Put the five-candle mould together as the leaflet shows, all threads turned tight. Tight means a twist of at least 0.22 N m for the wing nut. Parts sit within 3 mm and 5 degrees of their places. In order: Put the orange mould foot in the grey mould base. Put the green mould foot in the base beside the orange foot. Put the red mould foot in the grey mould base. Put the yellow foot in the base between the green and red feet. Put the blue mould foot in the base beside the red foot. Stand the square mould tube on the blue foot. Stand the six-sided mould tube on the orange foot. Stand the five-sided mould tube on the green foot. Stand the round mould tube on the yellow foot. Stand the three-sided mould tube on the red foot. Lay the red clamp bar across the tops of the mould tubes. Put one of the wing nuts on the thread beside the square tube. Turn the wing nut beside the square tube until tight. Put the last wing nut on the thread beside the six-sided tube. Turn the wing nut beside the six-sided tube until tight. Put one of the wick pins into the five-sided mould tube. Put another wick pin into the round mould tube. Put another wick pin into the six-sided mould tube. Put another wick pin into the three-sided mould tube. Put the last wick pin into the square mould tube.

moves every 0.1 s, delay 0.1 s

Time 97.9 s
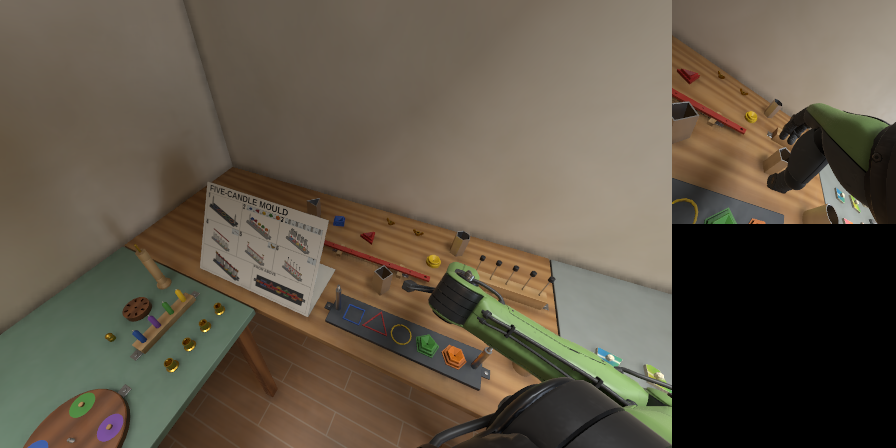C543 R568641345520597512556478580058t515510625i524583626m506583625r490540566e599606268

R530476540502512493500
R532479540501513495500
R534481539501513497500
R533485535500512498500
R531489530500510499500
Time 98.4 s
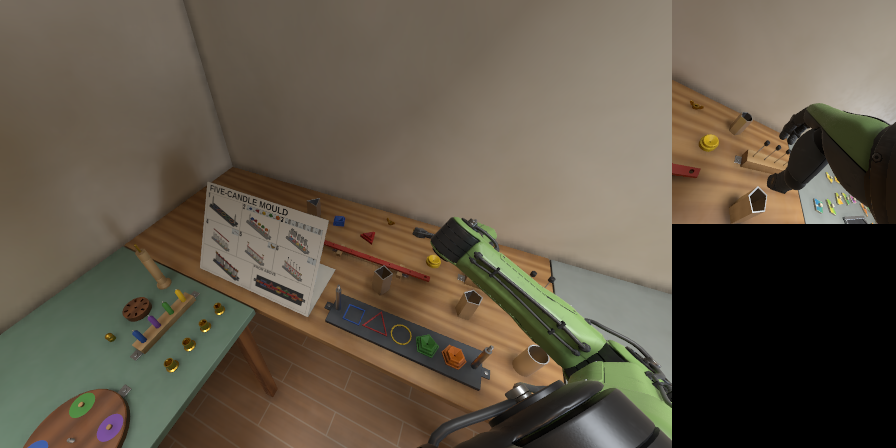C543 R584630365530595508570473566058t515510625i524583626m506583625r490540566e593605284

R525493522500508500500
R518496515500506500500
R509498507
R503499502
hold
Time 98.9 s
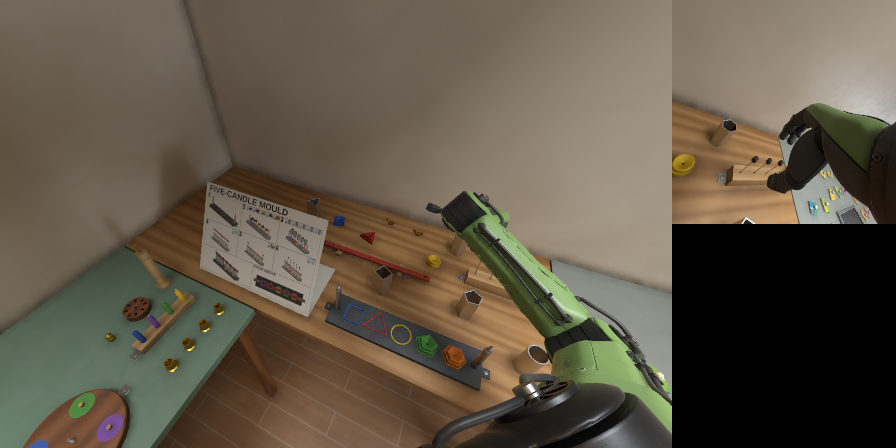C543 R592629372530595504576474560058t515510625i524583626m506583625r490540566e591604289

R500500500501500500500
R500500500
hold
B500500501
B502500509
B505500523
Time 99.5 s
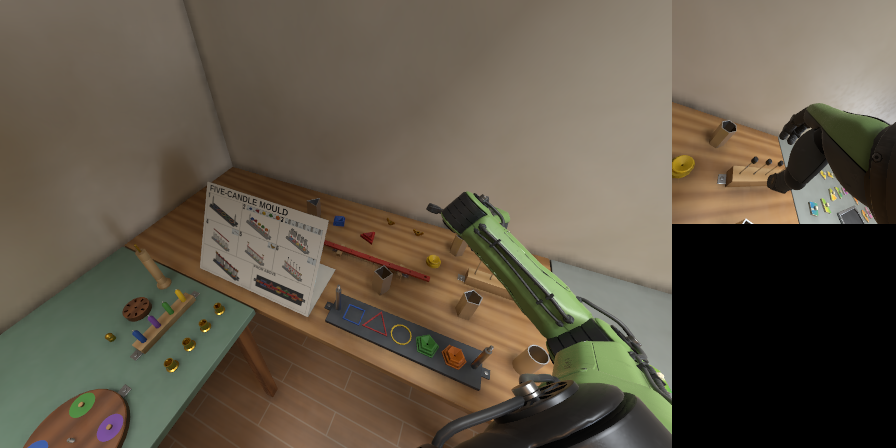C543 R592629372530595505576473559058t515510625i524583626m506583625r490540566e590604290

R498500501 B509500539
B513501551
R497500502 B515501560
B516501564
B516501567
